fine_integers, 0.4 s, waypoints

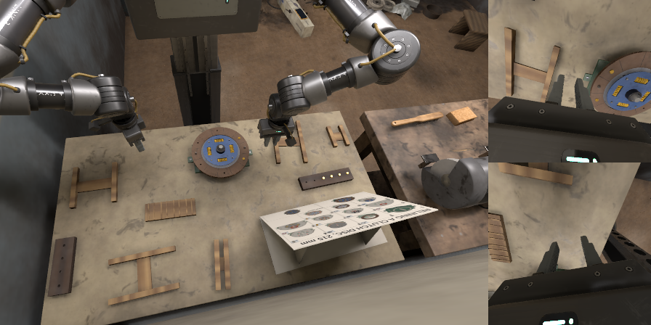R 300 -251 112, 0 0 -100, -94 -34 0, 43. L 373 203 105, 0 0 -100, -4 -100 0, 22. Base. Camera 803 -69 878, -42 18 -89, 22 97 9
29970,-25059,11230,25720,-18016,-60,4257,37319,20313,10491,-31407,588,-11,2172,0,0,0

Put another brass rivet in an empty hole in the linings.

29940,-25156,11190,25722,-18020,-63,4257,46203,31647,9856,-31410,591,-26,2168,-3,0,-3
